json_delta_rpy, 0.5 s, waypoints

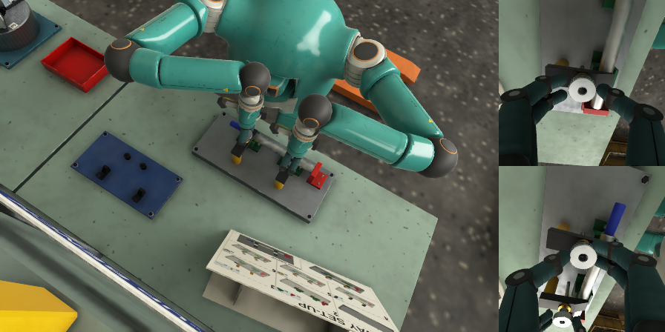R 341 -4 979, 0 0 -100, -99 -14 0, 27, tips 0 -22 144, 12 20 146, -12 23 146. L 367 144 980, 0 0 -100, -100 8 0, 37, tips 0 28 145, 12 -27 146, -12 -27 146. Camera 803 106 1766, -43 -7 -90, -36 93 9

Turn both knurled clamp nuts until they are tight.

{"right": {"position": {"x": -0.4, "y": 1.5, "z": 0.7}, "rotation": {"roll": 0.3, "pitch": 0.1, "yaw": -68.3}, "grip": 0.09, "thumb": {"thumb_x": 0.0, "thumb_y": 26.0, "thumb_z": -12.0}, "index": {"index_x": 0.0, "index_y": -21.0, "index_z": -8.0}, "middle": {"middle_x": 0.0, "middle_y": -25.0, "middle_z": -9.0}}, "left": {"position": {"x": -1.1, "y": 0.8, "z": -0.4}, "rotation": {"roll": 0.0, "pitch": -0.1, "yaw": 68.7}, "grip": 0.31, "thumb": {"thumb_x": 0.0, "thumb_y": 1.0, "thumb_z": 1.0}, "index": {"index_x": 0.0, "index_y": -0.7, "index_z": 1.0}, "middle": {"middle_x": 0.0, "middle_y": -0.9, "middle_z": 1.0}}}
